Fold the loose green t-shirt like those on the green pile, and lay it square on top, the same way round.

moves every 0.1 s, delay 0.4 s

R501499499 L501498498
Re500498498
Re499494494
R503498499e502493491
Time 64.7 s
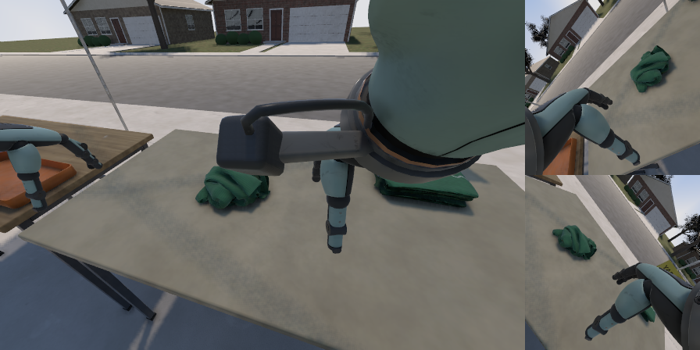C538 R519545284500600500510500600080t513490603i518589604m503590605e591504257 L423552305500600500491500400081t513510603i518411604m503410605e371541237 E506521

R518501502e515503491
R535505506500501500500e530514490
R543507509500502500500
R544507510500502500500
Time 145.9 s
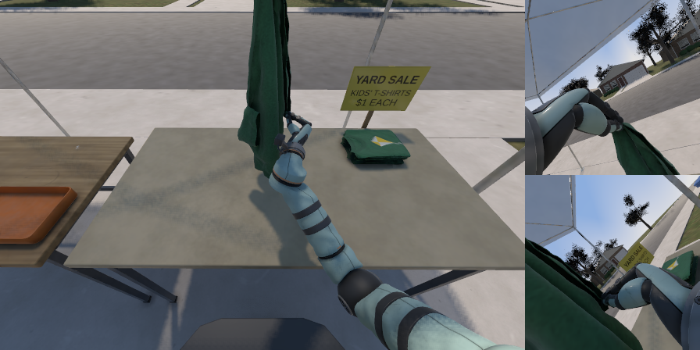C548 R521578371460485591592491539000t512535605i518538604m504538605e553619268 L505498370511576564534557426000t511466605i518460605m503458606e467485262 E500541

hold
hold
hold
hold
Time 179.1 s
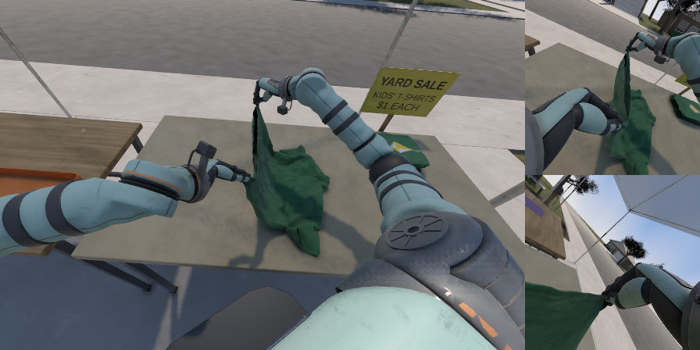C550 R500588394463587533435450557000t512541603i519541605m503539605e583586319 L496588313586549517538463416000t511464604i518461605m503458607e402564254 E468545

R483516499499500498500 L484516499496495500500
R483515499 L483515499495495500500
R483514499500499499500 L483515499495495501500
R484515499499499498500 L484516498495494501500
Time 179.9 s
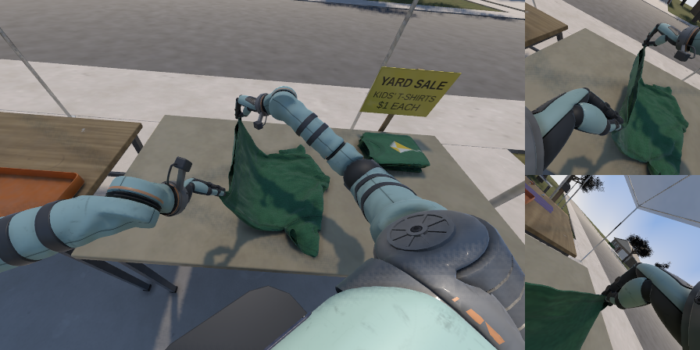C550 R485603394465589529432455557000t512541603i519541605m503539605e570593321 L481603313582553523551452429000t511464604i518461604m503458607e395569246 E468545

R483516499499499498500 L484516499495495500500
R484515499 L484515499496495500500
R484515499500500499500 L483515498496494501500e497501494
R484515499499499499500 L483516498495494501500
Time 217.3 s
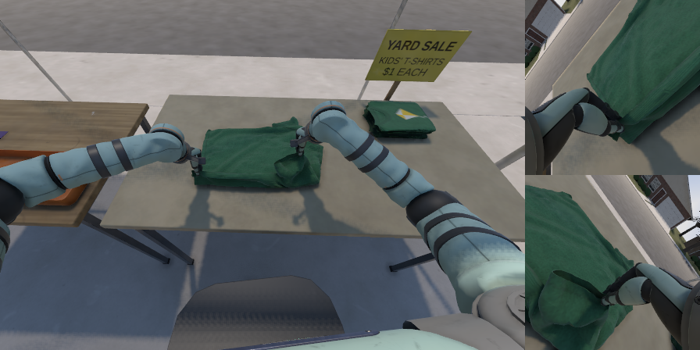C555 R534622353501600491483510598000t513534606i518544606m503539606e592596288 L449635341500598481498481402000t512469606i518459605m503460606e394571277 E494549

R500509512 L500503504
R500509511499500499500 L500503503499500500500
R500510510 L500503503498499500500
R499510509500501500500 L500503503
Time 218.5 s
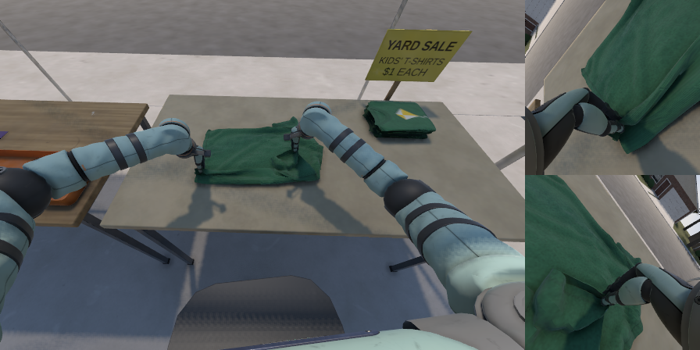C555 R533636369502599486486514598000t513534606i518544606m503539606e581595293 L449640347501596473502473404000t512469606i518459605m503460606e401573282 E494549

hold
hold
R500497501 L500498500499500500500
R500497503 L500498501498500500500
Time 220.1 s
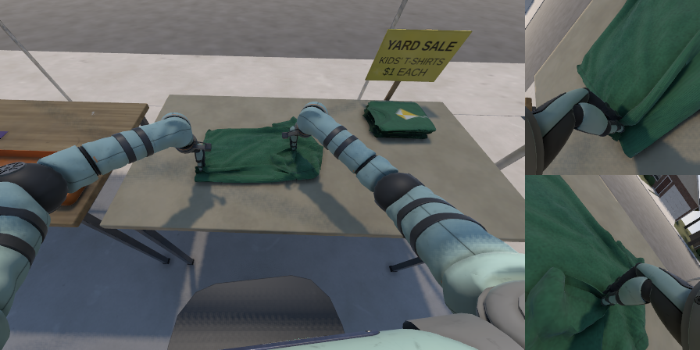C555 R533641375502599485487515598000t513534606i518544606m503539606e576593296 L448641350501594465503465406000t512469606i518459605m503460606e406574284 E494549

L500499500499500500500
R500499499
hold
hold
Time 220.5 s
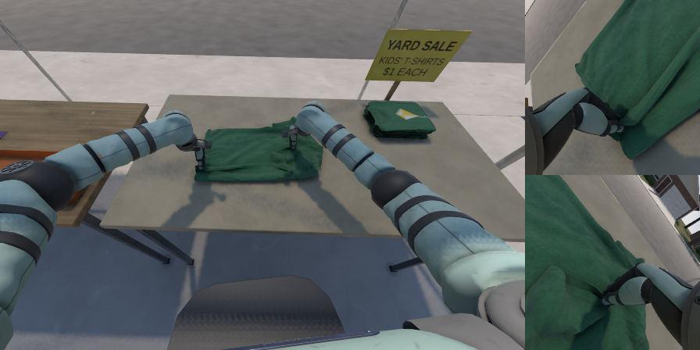C555 R533641377502599485487515598000t513534606i518544606m503539606e574592297 L448642352501592462503462408000t512469606i518459605m503460606e408574286 E494549

R500498500 L500498501t506459475i496526484m502514491
Rt504530485i498483491m501495495 L500498502t504471485i498516491m501505495
R500498500t501504497i500505500m500513501 L500497502t502496496i500495499m500489499
R501497500t500484499i500518500m500519500 L500497502t501515499i500480500m500479500
R501497500t500478499i499519500m499523500 L500497502t501519499i500480500m500481500
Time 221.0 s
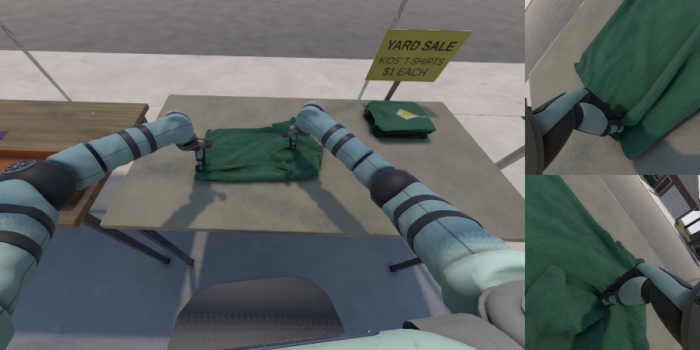C555 R533642378502599485487515598000t513534606i518544606m503539606e574592297 L448642352501592461503461408000t512469606i518459605m503460606e409574286 E494549

R500498501t499476499i499518498m499518498 L501497502t500521500i499480499m500483500
R500498501t499488499i500508499m500509499 L501497502t500510500i500491500m500492500
R500497500m500502500 L500497502t500503500i500497500
R500497500i500499500 L500497502t500499501
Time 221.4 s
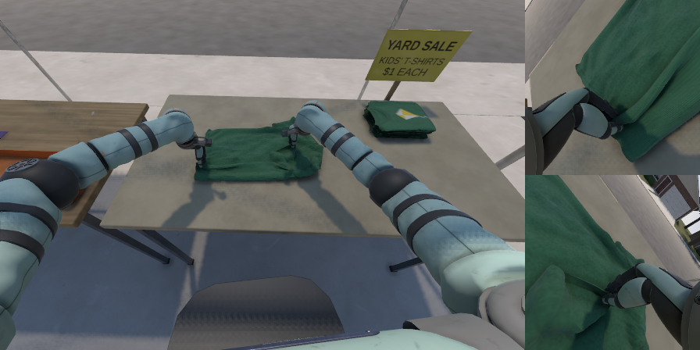C555 R533641378502599485487515598001t513535605i518549606m504549606e573592298 L448642353501592461503461408004t513468604i518453605m503451605e410574287 E494549

R500497500t500501500 L500497501i500501500
R500497500i500499500 L500497501t500499500
R501498500 L500498502
R501498500 L500498502
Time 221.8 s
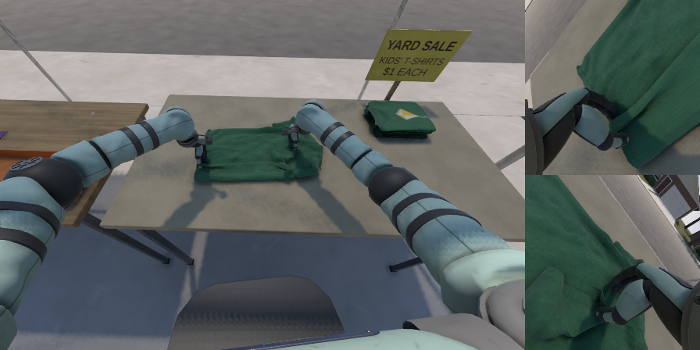C555 R533641379502599485487515598039t513514604i518565605m503565605e572591298 L448641355501592461503461408039t513487604i518435605m503436605e411574287 E494549

R500497500 L501497503
R500493500 L501494505
R500488500 L500491507
R500483499 L499486507
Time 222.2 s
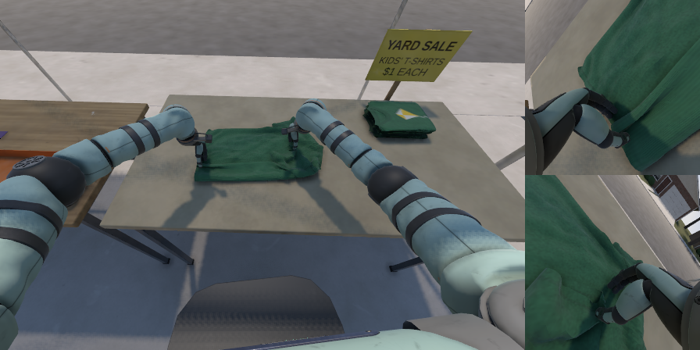C555 R533641380502599485487515598037t513515604i518564605m503564605e572591299 L448641356501592461503461408037t513486605i518436605m503436605e412574288 E494549

R502479497 L497481507501500500500
R509478495502500500500 L494479505505502500500
R516479494503501500500 L491478503509503500500
R520480493503502500500 L489478502510504500500
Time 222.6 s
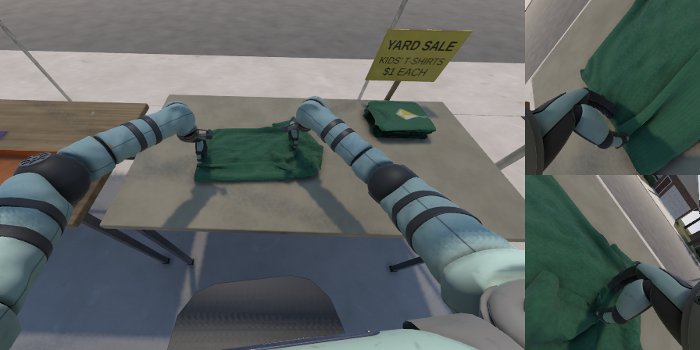C555 R533639380502599485487515598037t513515604i518564605m503564605e572590299 L448639359501592461503461408037t513486604i518436605m503436605e415573289 E494549

R521479493504501501500 L489478503510504499500e482490493
R521480493504501501500 L489479503510504499500
R521480494504502500500 L489479503511504499500
R520480494503501500500 L489479503511503499500
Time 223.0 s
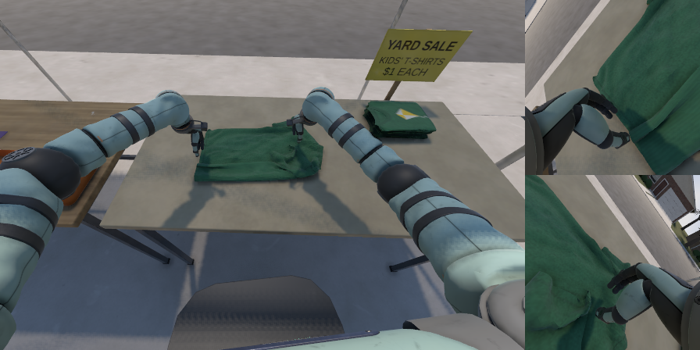C555 R537630379502599488488512598037t513515604i518564605m503564605e578589298 L446631362500595468501468405037t513486604i518436605m503436605e411569288 E494549

R520480494503501500500 L489479503510503500500
R521480493504502500500 L489479503510504500500
R519481494504501501500 L490481502509504499500
R511488496 L494488500506502499500
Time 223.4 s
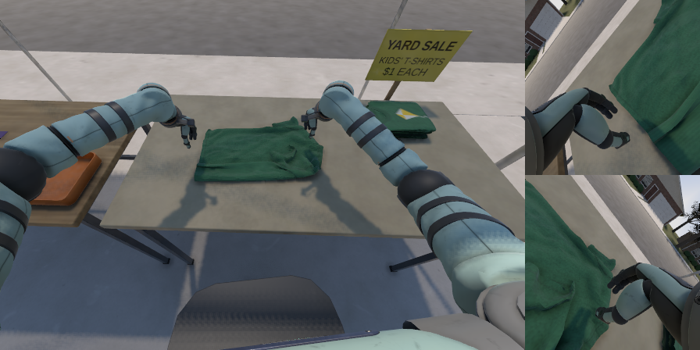C555 R546622377501600494490506599037t513515604i518564605m503564605e588589295 L441622364500599483494483402037t513486604i518436605m503436605e402565284 E494549

R504495498
hold
L500499500
B501500500
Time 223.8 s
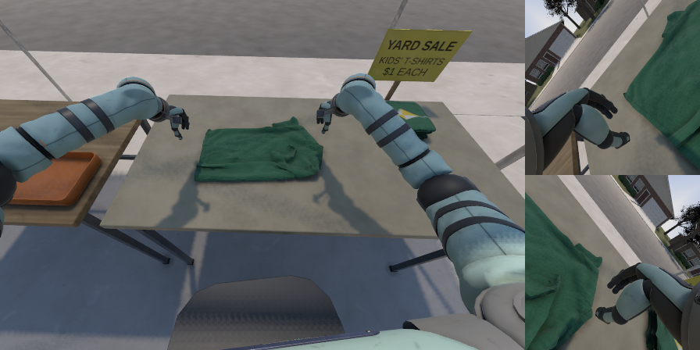C555 R555614375500600500491500600037t513515604i518564605m503564605e596588291 L436614366500600498489498401037t513486604i518436605m503436605e395563280 E494549

B509504500
B521509501
R497500502 B531513501
B532514501
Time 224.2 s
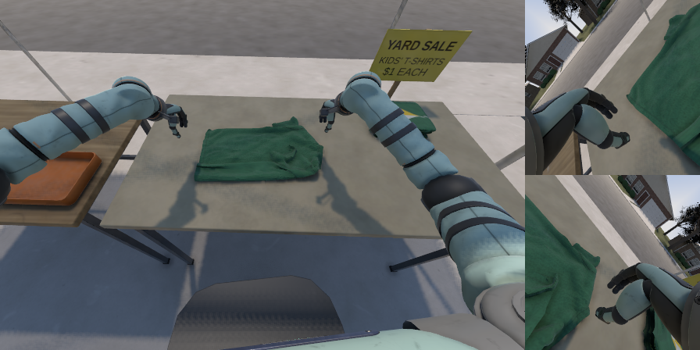C555 R556613375500600500491500600037t513515604i518564605m503564605e597587291 L435613367500600500488500401037t513486604i518436605m503436605e394563279 E494549

B523510500
hold
hold
hold
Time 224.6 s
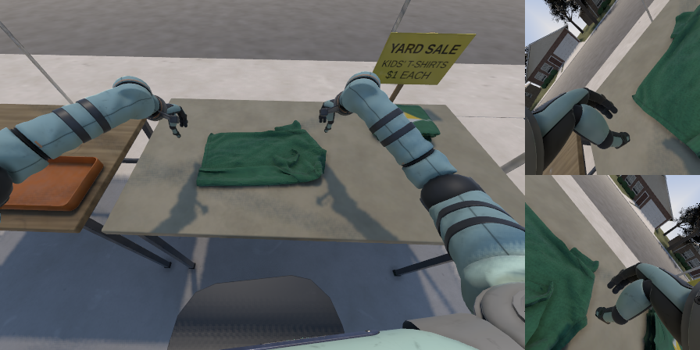C555 R555612376499600500491500600037t513515604i518564605m503564605e595588294 L435612368500600501488501401037t513486604i518436605m503436605e394564282 E494549

hold
L498504504499500500500
L497505506
hold
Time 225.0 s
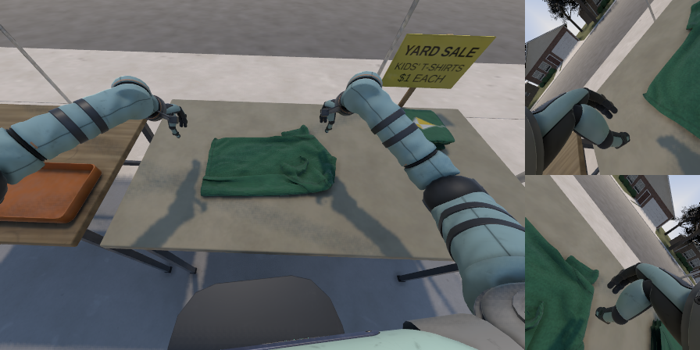C556 R556612373500600500491500600037t513515604i518564605m503564605e599587288 L436613365501600500488500401037t513486604i518436605m503436605e395562276 E494549

hold
hold
hold
R500500499 L500500499
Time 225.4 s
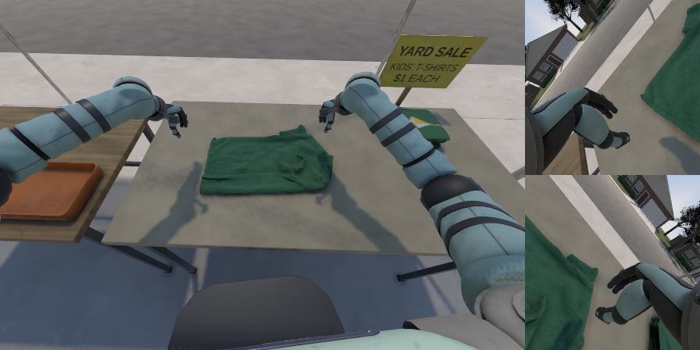C555 R555613375500600500491500600037t513515604i518564605m503564605e597587291 L435613367500600500488500401037t513486604i518436605m503436605e395563280 E494549

R499508501e498507503 L500508501e502515502
R499517501499500500500e500517504 L500518501499500500500e501530503
R500523500e502524505 L500524499e499536503
R500523499e503525504 L500523499e498535503
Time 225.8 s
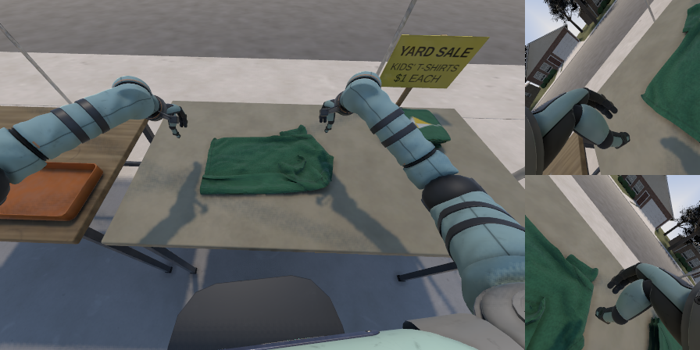C555 R555612375500600500491500600037t513515604i518564605m503564605e597587291 L435613367500600500488500401037t513486604i518436605m503436605e394563280 E494549

R500521498e504523504 L500521499e498534503
R500516498e505521505 L501516498e497530503
R501507498501500500500e505516507 L500508497501500500500e496525504
R500498499e504506505 L500499498e498514502
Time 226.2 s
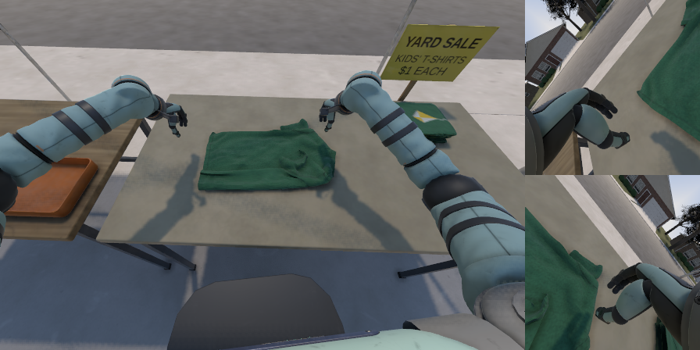C557 R556614372500600499491501600037t513515604i518564605m503564605e598588289 L436614364500600499488499401037t513486604i518436605m503436605e395567277 E494549

L500495499
hold
hold
R500500498
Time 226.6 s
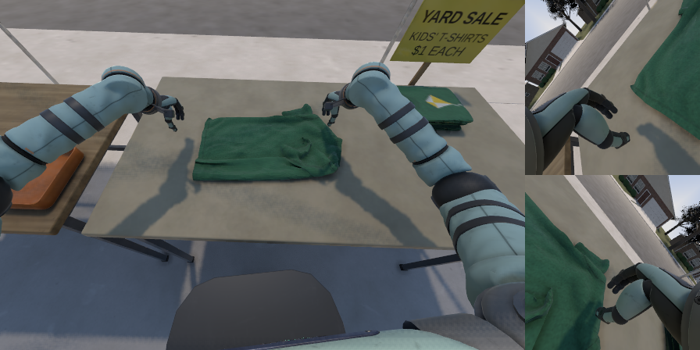C559 R556611366500600499491500600037t513515604i518564605m503564605e601586284 L436611358500600500488500401037t513486604i518436605m503436605e393569272 E494549

R499500502 L502500502
R496499511500501500500 L509499509500499500500
R493498519 L516498514500497500500
R493498522500501500500 L518498516500497500500
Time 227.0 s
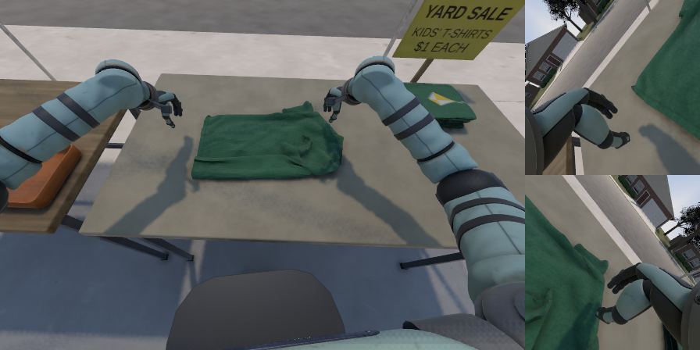C559 R556609366500600500491500600037t513515604i518564605m503564605e602585285 L436609358500600500488500401037t513486604i518436605m503436605e393569272 E494549

R493498522500502500500 L518498516500498500500
R492497521 L518497516501498500500
R492497521501501499500 L518497516501497500500
R492497521501502500500 L518497516501497500500
